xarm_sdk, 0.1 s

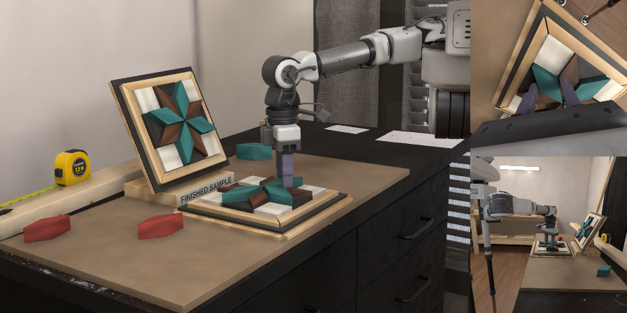R 608 -25 69, 0 -1 -100, -71 71 0, 44. Base. Camera -95 1076 460, 58 -77 -25, -80 -59 -4
arm.set_servo_cartesian([608.0, -25.1, 68.6, -179.9, -0.5, -135.1])
arm.set_gripper_position(339)
base.move(0.0, 0.0, 0.0)

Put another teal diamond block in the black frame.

arm.set_servo_cartesian([608.1, -25.1, 68.0, -179.9, -0.6, -135.0])
arm.set_gripper_position(402)
